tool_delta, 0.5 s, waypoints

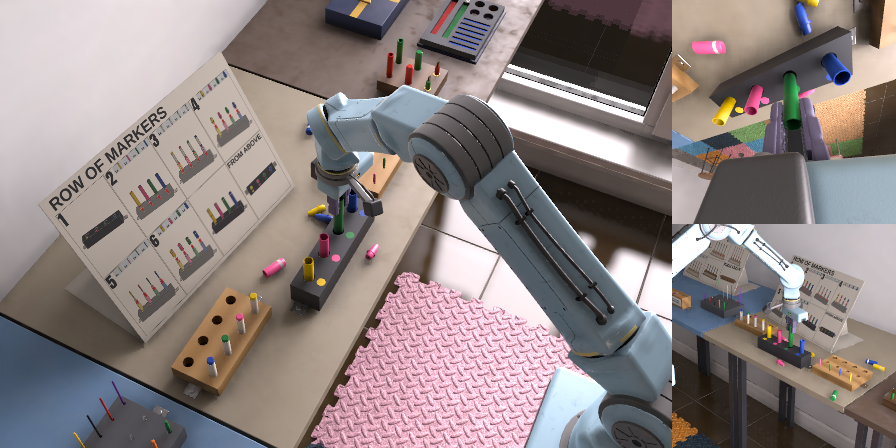R 5 1084 881, -1 100 0, 62 1 79, 16. Base. Camera 1207, 0 79 61, 100 0 0

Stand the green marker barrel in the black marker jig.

R500500535500500500484
